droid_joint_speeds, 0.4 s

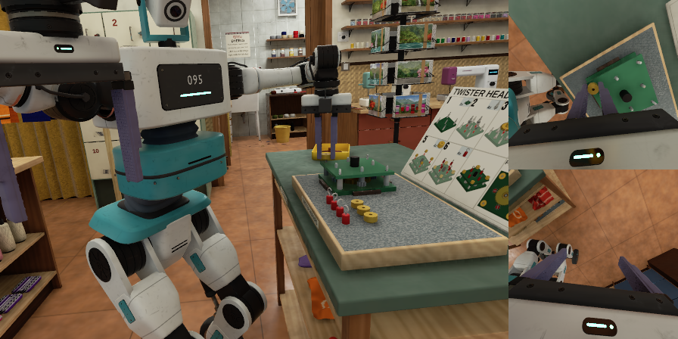R joints -3 109 23 117 -64 99 -147, 330 -386 218, 0 0 -100, 0 -100 0, 128. L joints 92 69 -82 127 -83 98 167, 352 281 107, 0 0 -100, 95 31 0, 25. Torso joints 272. Base. Camera 707 -564 333, -56 78 -28, 82 57 -6

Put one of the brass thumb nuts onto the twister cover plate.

[0.00, 0.00, 0.00, 0.00, 0.00, 0.00, 0.00, 0.00, -0.03, 0.01, -0.02, 0.01, -0.03, -0.03, 0.00, 0.99, 0.000, 0.000, 0.000, 0.000]
